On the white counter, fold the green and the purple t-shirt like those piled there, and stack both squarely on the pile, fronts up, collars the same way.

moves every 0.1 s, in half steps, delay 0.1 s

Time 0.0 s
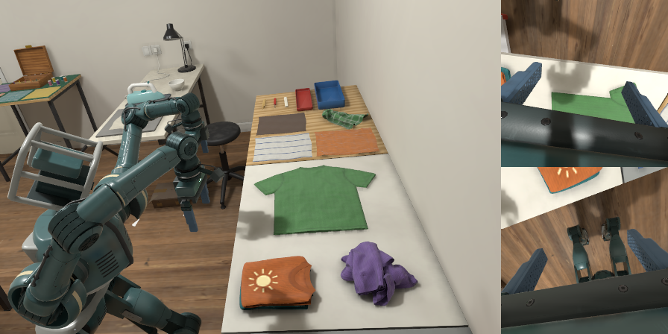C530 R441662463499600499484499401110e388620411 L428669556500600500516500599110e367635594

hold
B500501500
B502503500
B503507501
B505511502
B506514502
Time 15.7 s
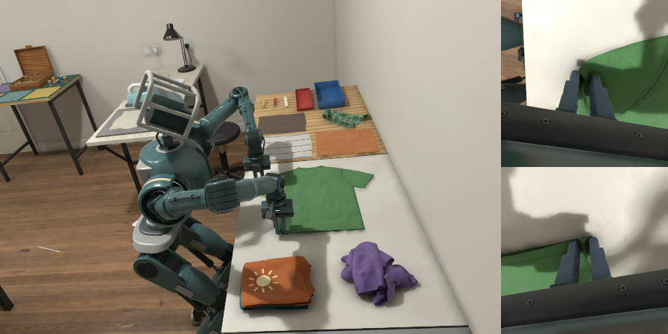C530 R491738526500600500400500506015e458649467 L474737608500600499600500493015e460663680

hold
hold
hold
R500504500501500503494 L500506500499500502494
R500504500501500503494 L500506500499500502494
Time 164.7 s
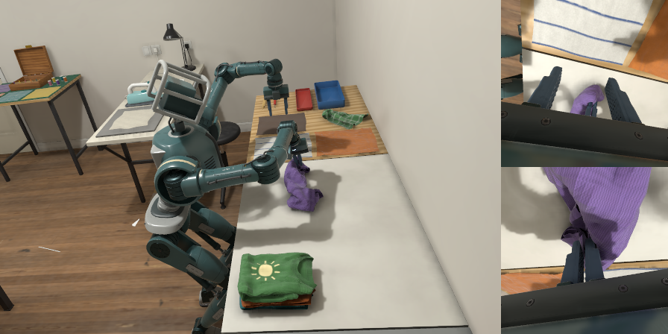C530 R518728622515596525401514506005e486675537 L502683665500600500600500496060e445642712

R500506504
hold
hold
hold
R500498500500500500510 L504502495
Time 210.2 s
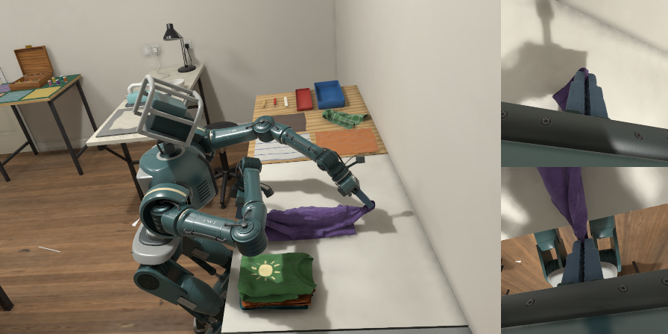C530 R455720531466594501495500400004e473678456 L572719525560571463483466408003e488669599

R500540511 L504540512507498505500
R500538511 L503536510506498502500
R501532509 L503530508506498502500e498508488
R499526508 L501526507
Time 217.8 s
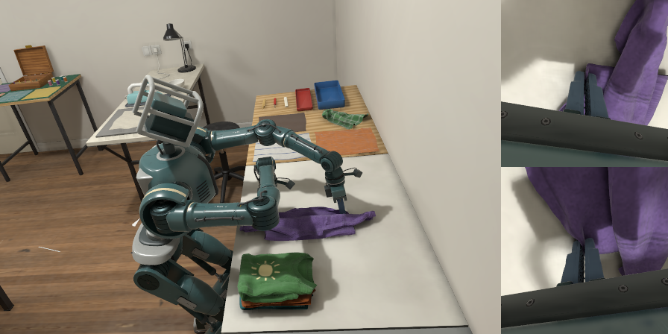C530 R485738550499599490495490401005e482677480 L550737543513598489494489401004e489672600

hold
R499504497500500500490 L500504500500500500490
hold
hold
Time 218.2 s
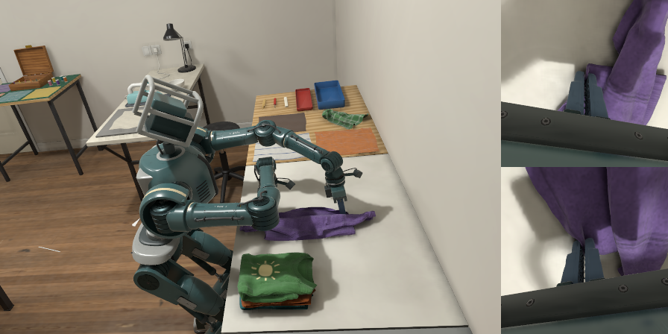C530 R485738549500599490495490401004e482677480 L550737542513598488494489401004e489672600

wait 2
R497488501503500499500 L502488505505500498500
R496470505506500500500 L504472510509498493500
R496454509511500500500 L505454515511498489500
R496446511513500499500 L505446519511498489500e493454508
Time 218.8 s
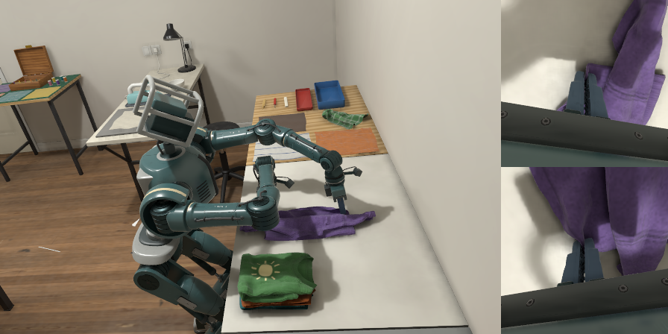C530 R484734550500600493495493400004e482675478 L551733543517598492495493400004e488668601

R495444513511500500500 L505444519510498491500e491456505
R495444513506500500500 L506446517508500490500e493462508
R497448514 L504450517504500491500e493466517
R497452514503500499500 L503452519500500494500e492468520
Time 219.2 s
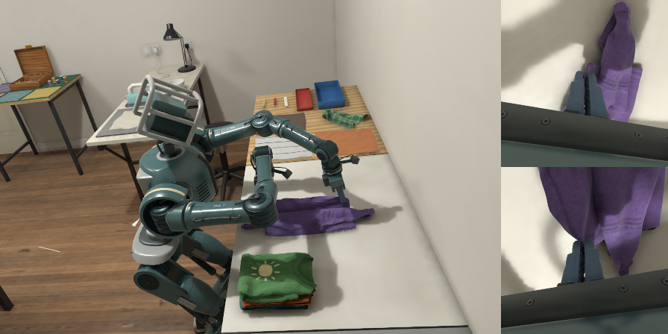C530 R483722553500600499495499400004e481670478 L552721547524597499495500400004e487659603

R496454516 L503454519500500496500
R498454516 L504454517500500496500
R498456516 L503456519500500496500
R498456516 L503458520501500496500
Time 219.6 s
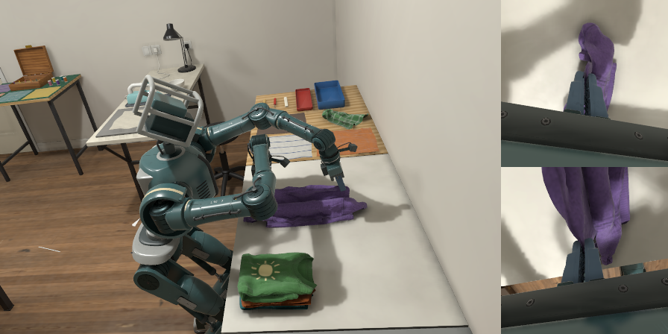C530 R483712556500600500495500400004e481665482 L552711551528596498495500400004e485654607

R497458518 L503458520501500496500
R501458520 L503458520500500496500
R500460522502500501500 L502458522500500496500
R501460524 L501460524500500496500
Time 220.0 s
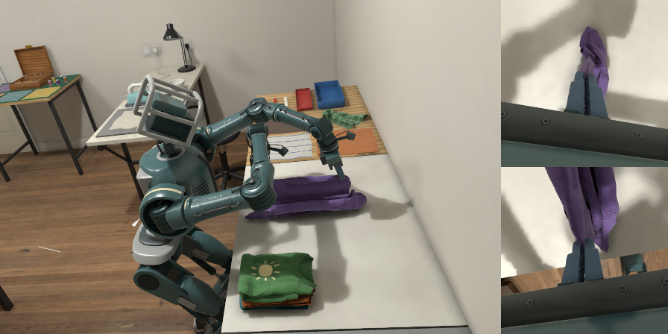C530 R483703560500600500495500400004e480660486 L553702556531595498495500400004e484650611

R500462526504500500500 L500460526500500496500e487474523
R500460528506500500500 L501460530500498494500
R500462528506500500500 L501462530500500494500
R502466529507500499500 L503466531500500496500
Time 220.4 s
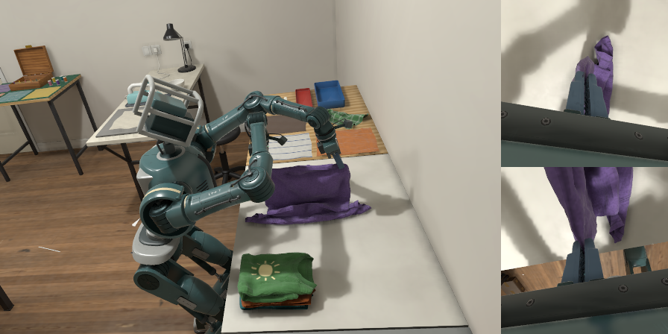C530 R483695565500600503495503400004e480656491 L553694561535594498495500400004e481645617

R503470531509500499500 L503470531500500496500
R503474531509500499500 L501476530
R502478533508500501500 L500480532501500498500
R501482535507500499500 L501482535501500498500
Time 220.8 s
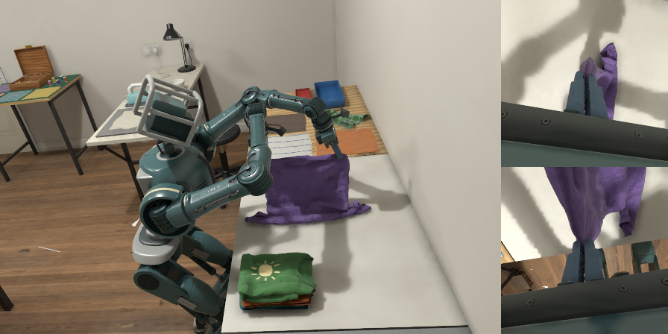C530 R483689572501600509495509401004e479654496 L553688568537593498495500400004e479643622

R501484535507500499500 L502484538e487490527
R502486539509500499500 L502484539501500498500
R502486539509500499500 L502486539501500496500
R502488538509500499500 L502488539
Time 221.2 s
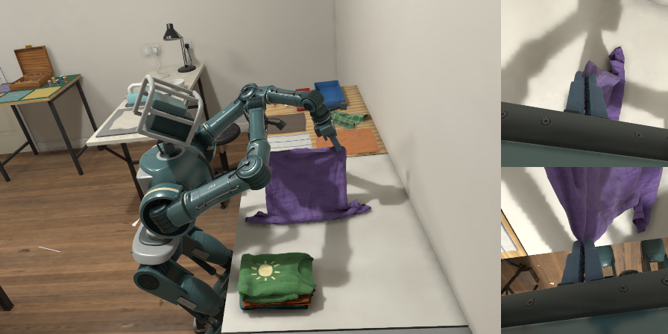C530 R484685580501599514495514401004e478653501 L554684576539592498495500400004e477642628

R501488535509500499500 L503490536499500497500
R502490533506500500500 L502490533
R500492526504500500500 L500492526
R501494520504500500500 L500494522
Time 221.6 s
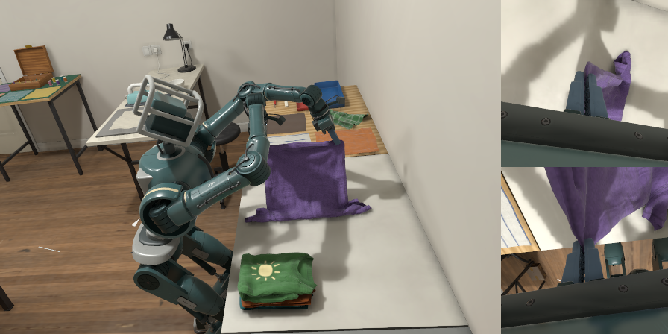C530 R484683587501598519495519402004e478652506 L554682583540592498495500400004e475642633

R500498511
L501498503
hold
L500500500
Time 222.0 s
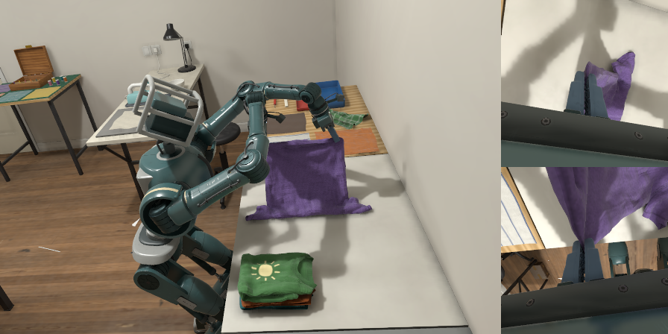C530 R484682589501598521495521402004e477652507 L554682585540592498495500400004e475642634

hold
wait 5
R500486489499500497500 L500486489498500495500
R499472476498500495500 L499472476495500491500e493484491
R496458466494500493500 L499458465493502491500e490480487
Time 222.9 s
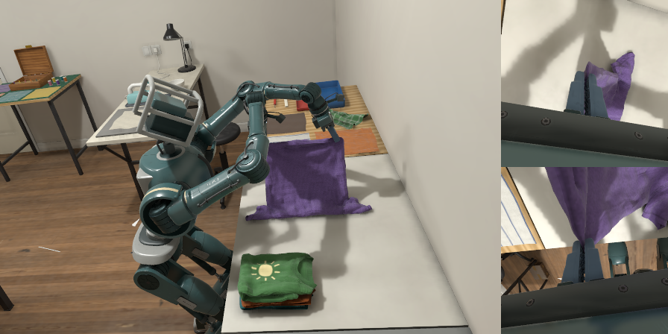C530 R484681587502598520495520402004e477651505 L554680584542591496495498400004e474641634

R497452460492500493500 L498452461492502488500
R498446456493502491500e480452475 L498446456491502486500
R498442452492502488500e470438467 L498442450491502486500
R495440447491500490500e465436464 L497438447489502485500
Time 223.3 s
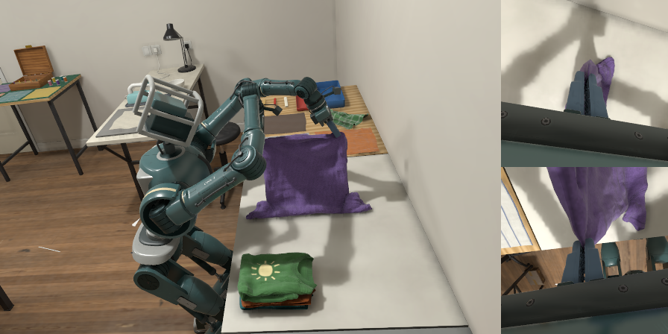C530 R484670579509598515495515401004e473641500 L554670575550586490493493400004e473637630

R495440447491500490500e458438464 L497438447487502484500
R497442449493502491500e454440464 L498442450489502485500
R497444449493502491500e455446467 L499444448489502485500
R497446449493500491500e455452467 L497446447489502485500
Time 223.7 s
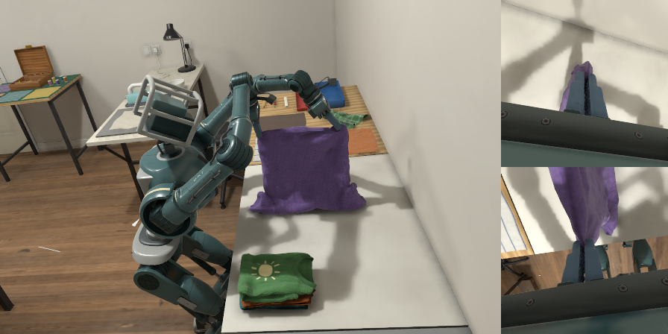C530 R483658568516598509495510401004e464629492 L553657564559579483490486402004e471633626

R499446448495500491500e458460466 L499446448488502487500
R498444445495502491500e454462464 L498444445488504487500
R498444441495502491500e454466464 L498444441489504485500
R496444440495500491500e449466465 L498442441488502482500
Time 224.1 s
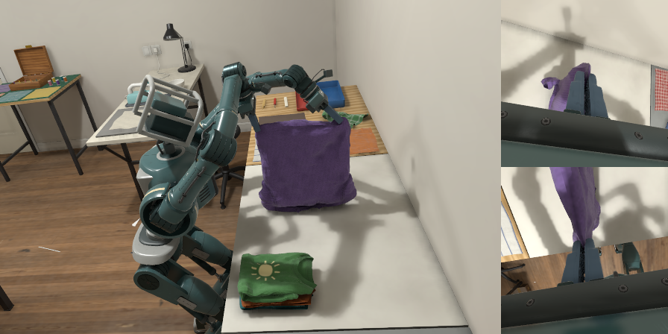C530 R483646556522597505495506400004e454620485 L553645553566571475487478403004e470630620

R496444440495500491500e452472468 L498442439487502484500
R496444440494500493500e464482471 L497444438487502484500
R498446441496502494500e474490474 L498446441489504485500
R497450443496502494500 L499448444489504485500
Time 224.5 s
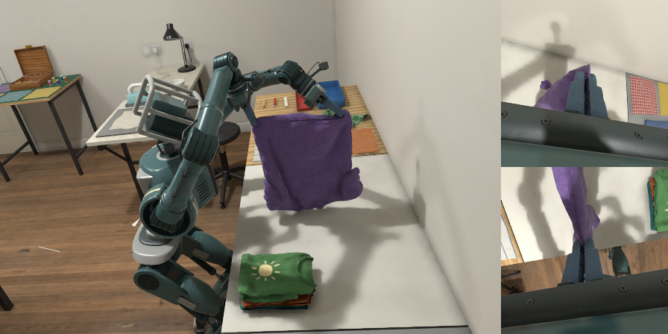C530 R482634543528596502496503400004e446616478 L552633540573560468482472406004e468627611

R497452447497500492500 L499452448488502487500
R498456452496500494500 L498456452490502487500
R497462458496500494500e473490487 L498460456492502488500
R498470467e468486489 L499468465493502491500
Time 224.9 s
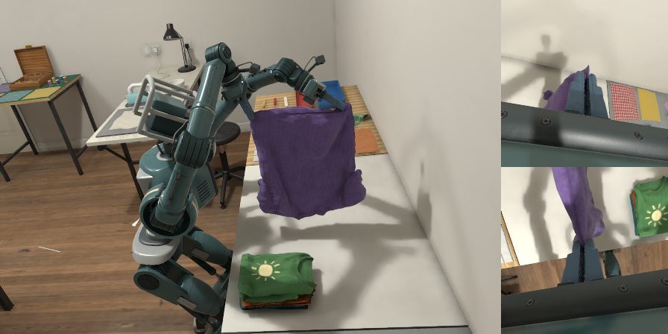C530 R481624532532595499495501400004e441615475 L551623529577551463478467408004e467627603

R498476473497500497500e469488492 L500474474492500493500
R500486485e482492497 L501486487
Re494498500
L502500501
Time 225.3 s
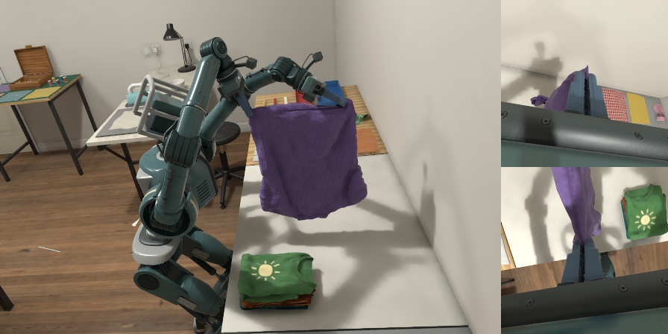C530 R481620528534594498495500400004e437613474 L551619524579547461476464410004e467626600

hold
hold
hold
hold
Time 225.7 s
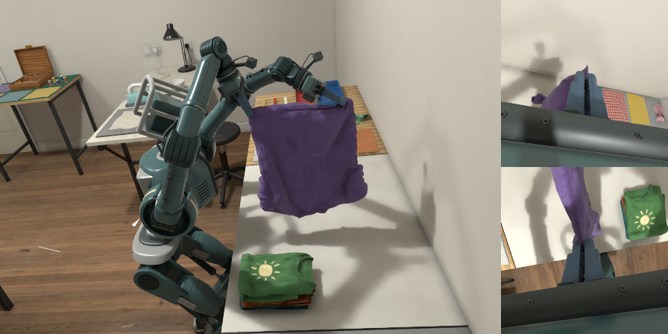C530 R481620528534594498495500400004e437613474 L551619524579547461476464410004e467626600

hold
hold
hold
hold
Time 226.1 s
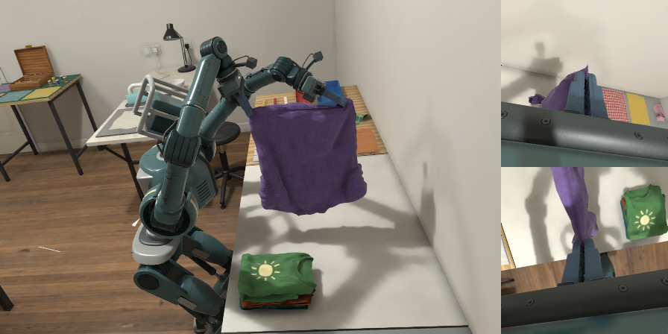C530 R481620528534594498495500400004e437613474 L551619524579547461476464410004e467626600

hold
hold
hold
hold
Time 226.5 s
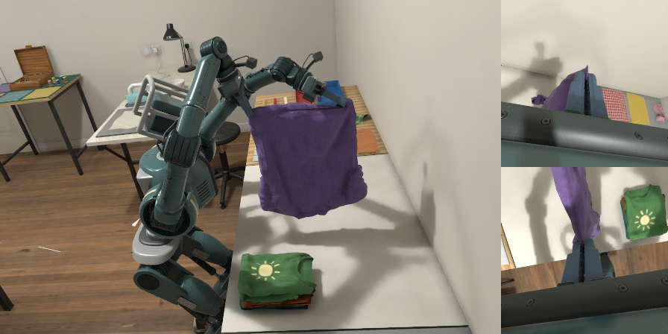C530 R481620528534594498495500400004e437613474 L551619524579547461476464410004e467626600

hold
hold
hold
hold
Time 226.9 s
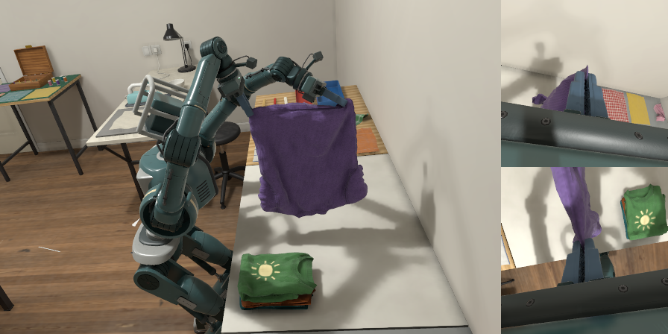C530 R481620528534594498495500400004e437613474 L551619524579547461476464410004e467626600

hold
hold
hold
hold
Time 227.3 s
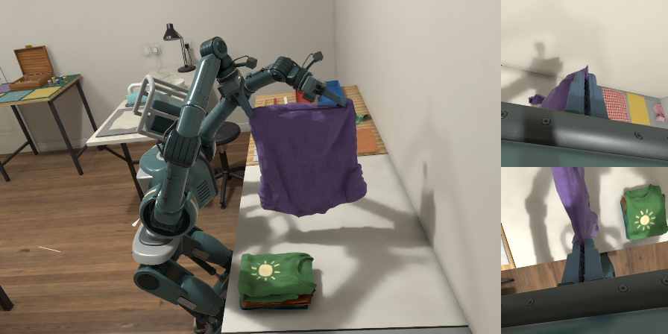C530 R481620528534594498495500400004e437613474 L551619524579547461476464410004e467626600

hold
hold
hold
hold
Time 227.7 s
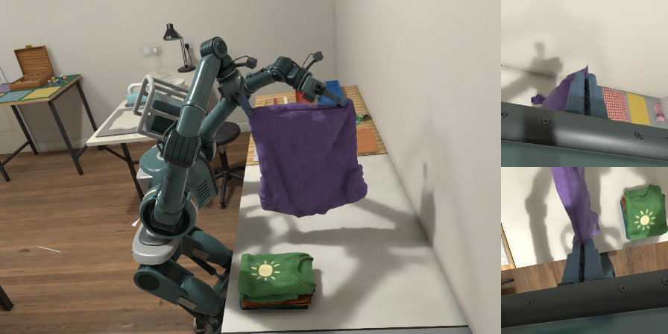C530 R481620528534594498495500400004e437613474 L551619524579547461476464410004e467626600

hold
hold
hold
hold
hold
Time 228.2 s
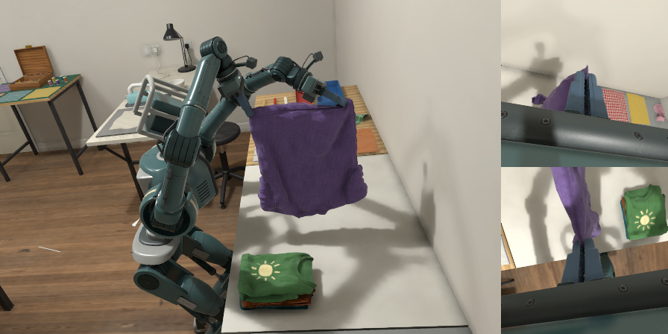C530 R481620528534594498495500400004e437613474 L551619524579547461476464410004e467626600

hold
hold
hold
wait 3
R499508508 L501508509502500501500
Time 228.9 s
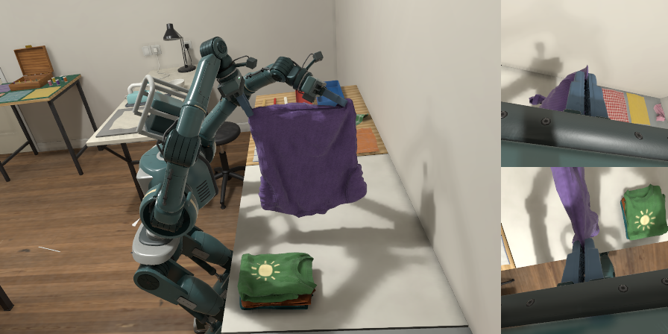C530 R481620528534594498495500400004e437613474 L551619524579547461476464410004e467626600

R499518519501500503500 L502518518506500502500
R502524529500500504500 L502526529507498505500
R502528533500500504500 L502530533507498505500
R502532538500500504500 L503534536507498505500e498496532
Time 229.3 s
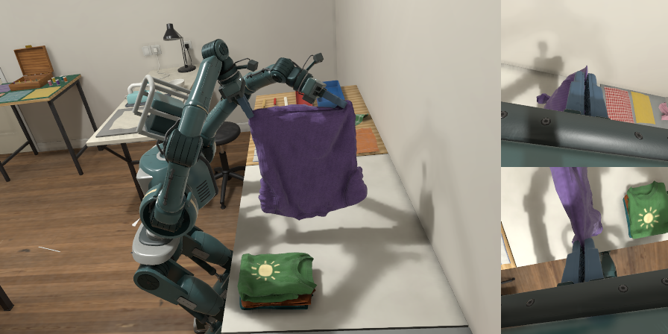C530 R481624532532595498495500400004e439613476 L551623528579550463478467408004e468626605

R502536538500500506500 L502536538509496506500e499498530
R502536539501500507500 L502536539510496508500e502500529
R501538541502500505500 L503538542509498510500
R501540546504500506500 L501540546508498512500
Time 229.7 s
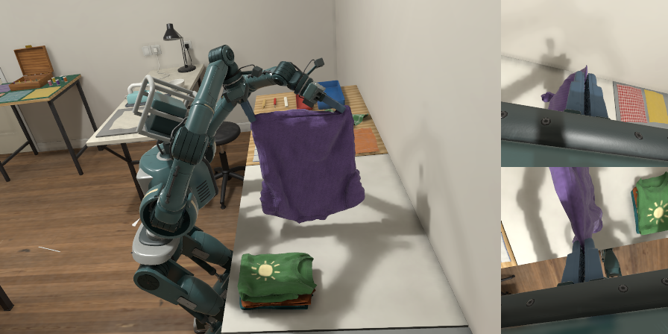C530 R482631540528596499495500400004e443614479 L552631537577555468481472406004e468626612

R502540548504500506500 L502542548508498512500
R503542551506498507500 L502544550510498513500
R503544553506498507500e516508524 L503546553511498515500
R501546552506500507500 L503546553511498515500
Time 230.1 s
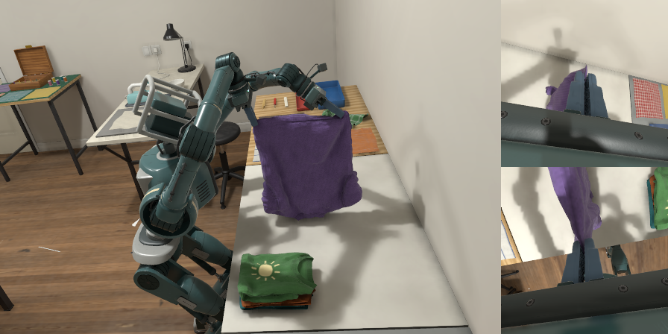C530 R482640551524597502496503400004e447616484 L552639547572564473485477404004e469629619

R503546553506500507500 L503548553509498514500e504510527
R503544551506498507500 L502546550509498514500e501508524
R502546548508498507500 L502546550509498514500e504510523
R502548550508500507500 L502546550509498514500e506512524
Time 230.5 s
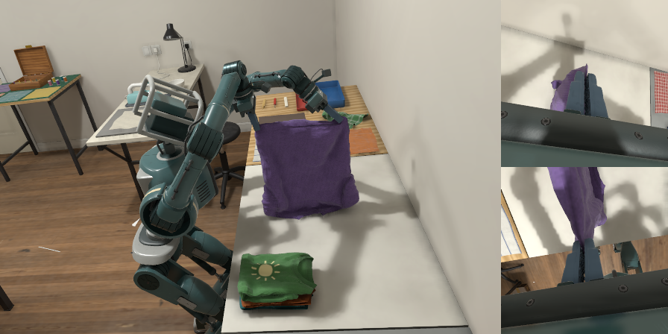C530 R483650562519598506496507400004e452618490 L553650558565573479488482402004e470631624

R503548551508500507500 L503548551510498513500
R503550553508498507500 L502552550510498513500
R503552553510498508500 L503554553510496513500
R503554553509498510500 L502554555510496513500
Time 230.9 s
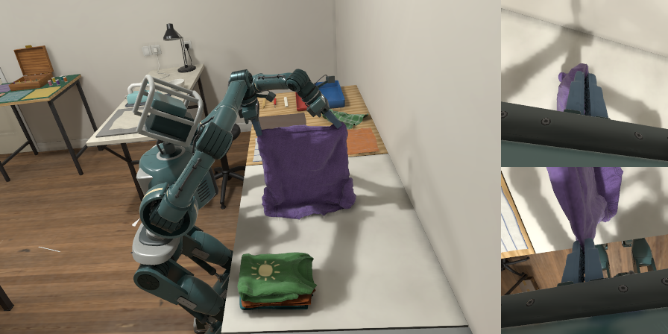C530 R483661572513598512496512401004e457622495 L553660569558580485491488401004e471635630

R503554553509498510500 L502556555510498513500
R503552551510500508500e519522527 L503552551510498513500e502514518
R503548546510500508500 L502550548510498513500e501512513
R503542542508498507500 L501542541508498512500e503514514
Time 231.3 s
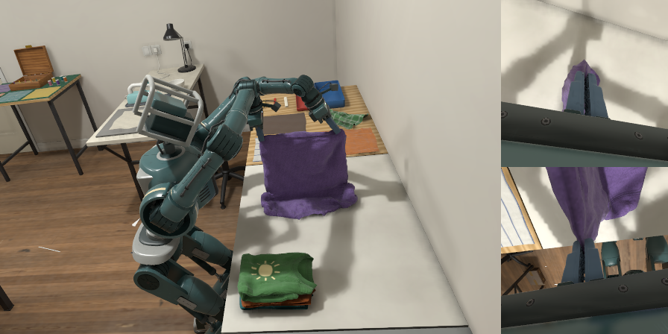C530 R484672584506598518495518402004e462628502 L554672580550586492494495400004e472638635

R502538539509498506500 L500540539507498509500e505514515
R503532531507500505500 L501532530506498507500e503510510
R500526522505500504500 L501526524504498506500e501508507
R501514513 L501514513503500503500
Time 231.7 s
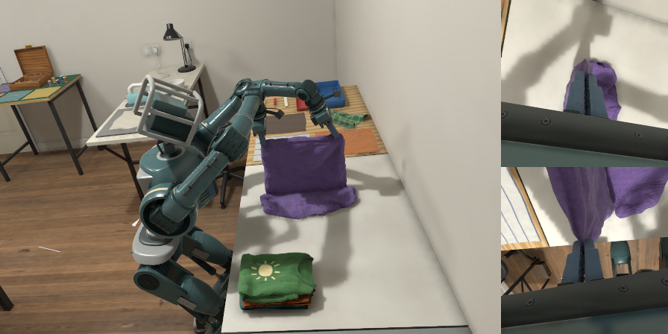C530 R484680591502597523495523403004e465632506 L554679587545589497495499400004e473641637

R500504504502500501500
hold
hold
hold
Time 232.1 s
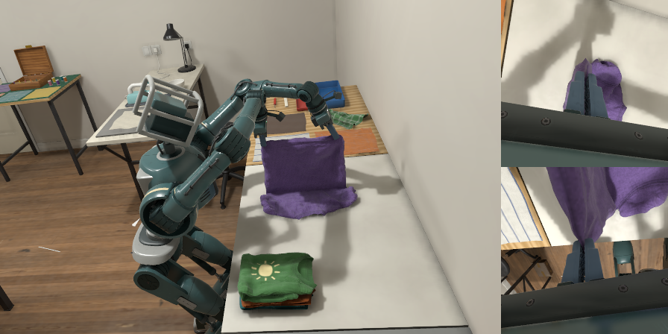C530 R484681592501597524495524403004e466632506 L554680589544590498495500400004e473641637

hold
hold
hold
hold
